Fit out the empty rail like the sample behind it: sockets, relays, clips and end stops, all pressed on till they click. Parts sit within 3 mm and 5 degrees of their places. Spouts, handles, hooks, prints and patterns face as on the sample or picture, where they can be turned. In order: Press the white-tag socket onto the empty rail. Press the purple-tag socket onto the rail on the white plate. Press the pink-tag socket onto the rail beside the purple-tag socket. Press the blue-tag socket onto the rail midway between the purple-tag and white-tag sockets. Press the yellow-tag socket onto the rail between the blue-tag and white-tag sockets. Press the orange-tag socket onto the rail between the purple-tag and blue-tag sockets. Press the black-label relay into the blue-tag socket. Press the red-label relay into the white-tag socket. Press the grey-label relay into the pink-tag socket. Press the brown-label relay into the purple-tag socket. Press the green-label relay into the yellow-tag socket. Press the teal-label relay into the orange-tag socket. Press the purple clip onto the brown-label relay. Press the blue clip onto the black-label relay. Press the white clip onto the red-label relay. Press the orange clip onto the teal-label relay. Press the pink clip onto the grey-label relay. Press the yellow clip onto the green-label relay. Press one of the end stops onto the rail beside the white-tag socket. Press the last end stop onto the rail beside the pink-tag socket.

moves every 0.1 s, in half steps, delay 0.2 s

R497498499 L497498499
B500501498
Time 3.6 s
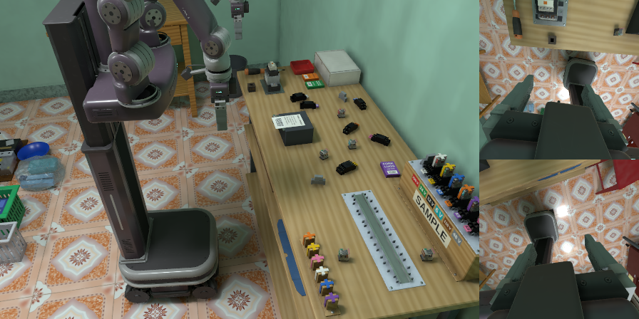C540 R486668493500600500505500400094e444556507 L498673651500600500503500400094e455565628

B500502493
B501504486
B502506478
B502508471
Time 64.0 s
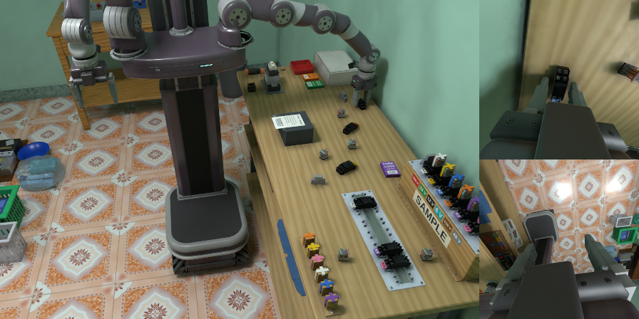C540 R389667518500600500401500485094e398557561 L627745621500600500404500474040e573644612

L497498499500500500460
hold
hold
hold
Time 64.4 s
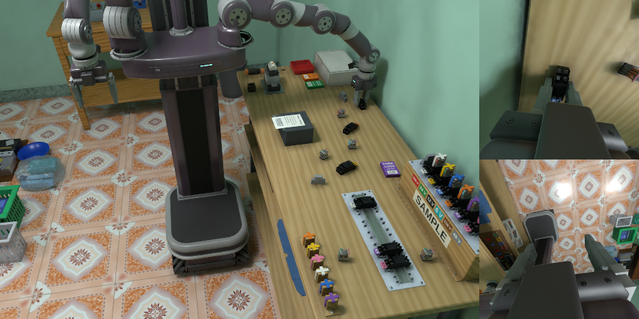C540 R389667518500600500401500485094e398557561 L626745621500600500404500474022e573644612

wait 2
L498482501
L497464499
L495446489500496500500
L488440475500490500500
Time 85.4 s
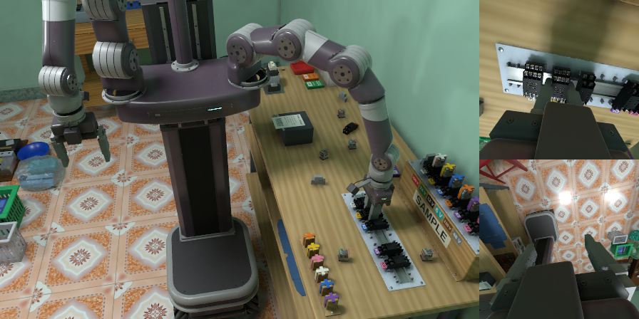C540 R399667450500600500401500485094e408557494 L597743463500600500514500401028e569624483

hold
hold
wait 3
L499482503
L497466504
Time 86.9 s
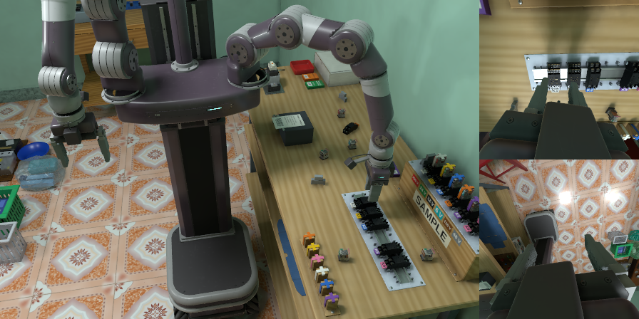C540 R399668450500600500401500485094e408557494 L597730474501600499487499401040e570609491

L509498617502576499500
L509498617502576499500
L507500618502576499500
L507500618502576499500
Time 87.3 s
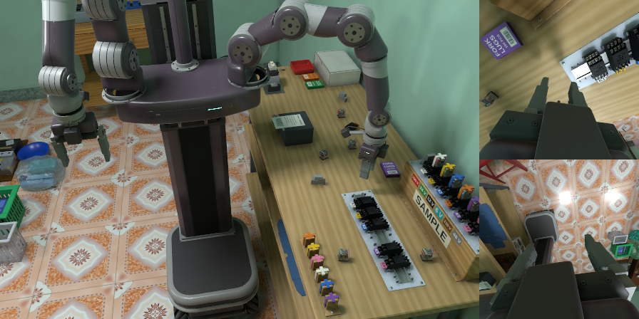C540 R399667450500600500401500485094e408557493 L600730499500600499437499422040e576606507

L507498618502576499500
L509498617502574499500
L509498617502574499500
L507500618502576499500
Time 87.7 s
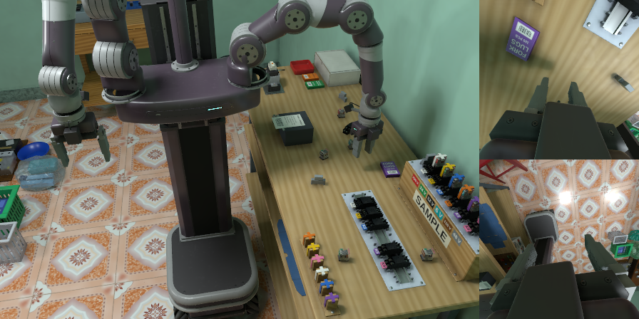C540 R399667450500600500401500485094e408557493 L602729524500600499405500468040e578606526

L507498618502576499500
L509498617502576499500
L509498613502572499500
L507500607502568499500
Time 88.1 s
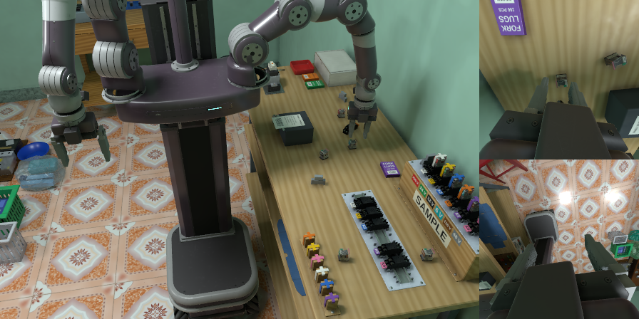C540 R399667450500600500401500485094e408557493 L604729548500600499403500523040e577607544

L506506592502558499500
L506512573502546499500
L505518544504530498500
L500524520502514499500
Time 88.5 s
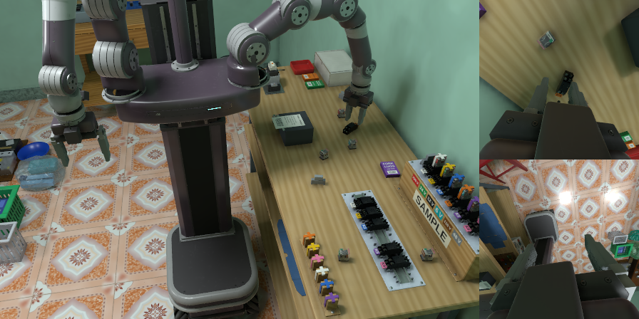C540 R399667450500600500401500485094e408557493 L606730569500600499423501563040e575611558

L500516504502504499500
hold
L500498500
hold
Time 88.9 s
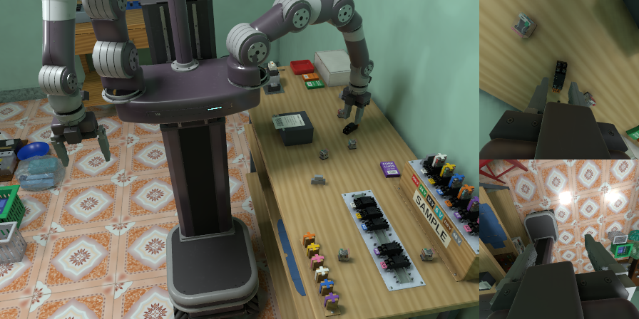C540 R399667450500600500401500485094e408557493 L607735577500600499436500577040e574617562

L498500501
L500512500
L500526500
L497534499500498500500
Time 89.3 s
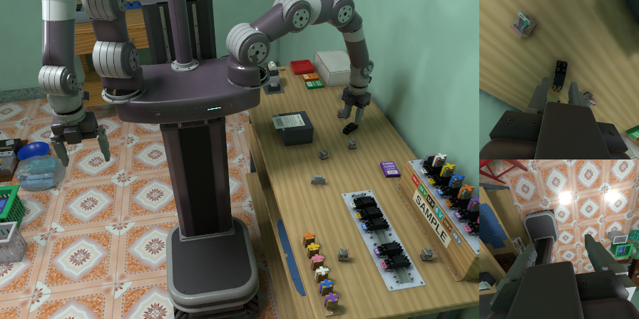C540 R399667450500600500401500485094e408557493 L607735577500600500436500577040e574617562

L497532499
L497522499
L500514500
L499508498
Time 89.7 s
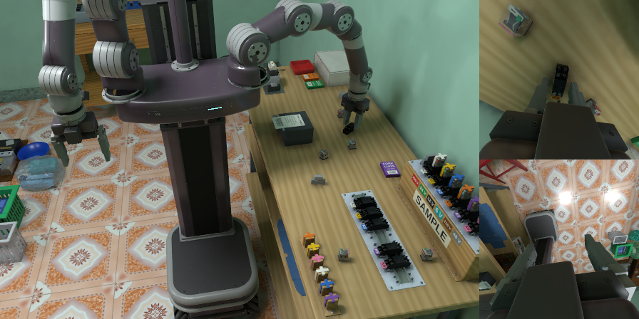C540 R399667450500600500401500485094e408557494 L607742577500600500435500576040e575623562

L497504499
hold
L500500500
L499498498502500499460
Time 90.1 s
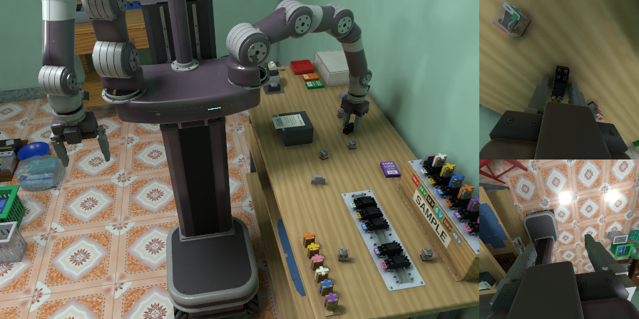C540 R399667450500600500401500485094e408557493 L607744577500600500435500576040e575626562

hold
hold
hold
hold
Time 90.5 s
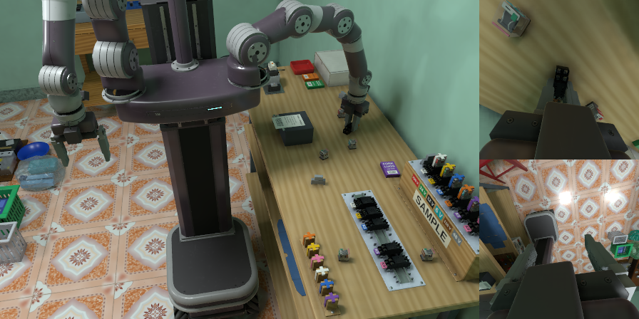C540 R399667450500600500401500485094e408557493 L607744577500600500435500576022e575626562

hold
L498482501
L499466498
L498448490498496501500
L496436478498488501500
L497442446500472500500
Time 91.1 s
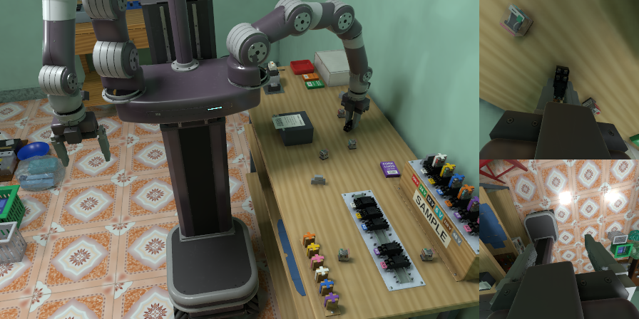C540 R399667450500600500401500485094e408557493 L607741577500600500435500576022e575622562

L495456414500456500500
L494474390498444501500
L494490379498436501500
L495498376498434501500
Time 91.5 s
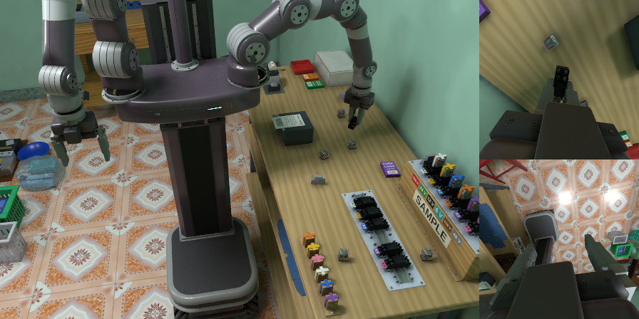C540 R399667450500600499401500485094e408557493 L606729564501600501418500558022e575610555

L493498377498434501500
L492498375498434501500
L492498375500434500500
L492500375500434500500
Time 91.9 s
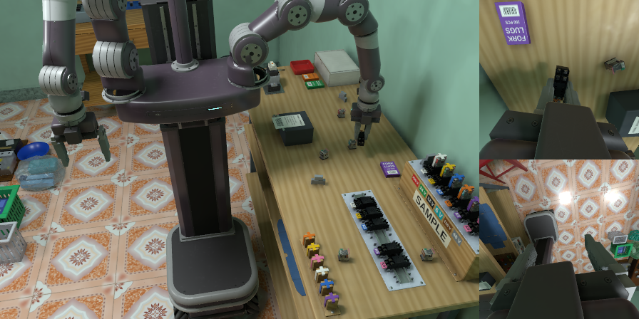C540 R399667450500600500401500485094e408557494 L605728538500600501401500513022e578606538

Re500502500 L495500376497432499500e503500412
L495498376497432499500
L493498377498434501500
L492500375498434501500
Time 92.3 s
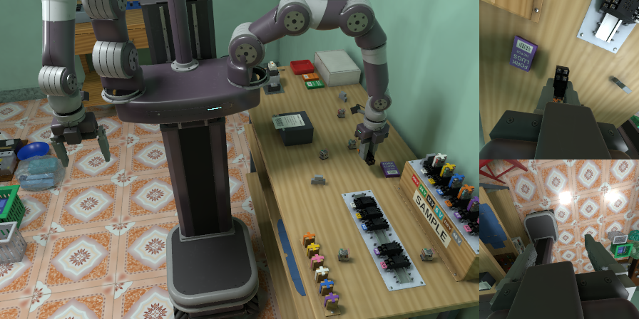C540 R399667450500600500401500485094e408557494 L604728512500600501407501464022e578605518

L492498375497434499500
L492498375497434499500
L493498377497434499500
L493498377497434499500
